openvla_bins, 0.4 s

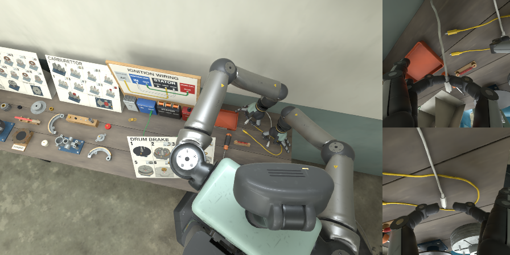R 467 85 1238, -3 52 85, 89 39 -21, 23, tips 0 -22 129, 23 101 131, 0 19 131, -23 102 130. L 318 -41 1177, -17 39 90, 54 80 -25, 5, tips 0 14 129, 23 -78 145, 0 -8 131, -23 -77 145. Base. Camera 1208, 0 -38 -93

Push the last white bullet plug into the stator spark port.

127 136 143 128 117 104 47 128 128 128 128 128 128 128 128 128 128 128 128 128 128 128 128 128 128 0 128 128 128 128 128 128 128 128 128 128 128 128 128 128 128
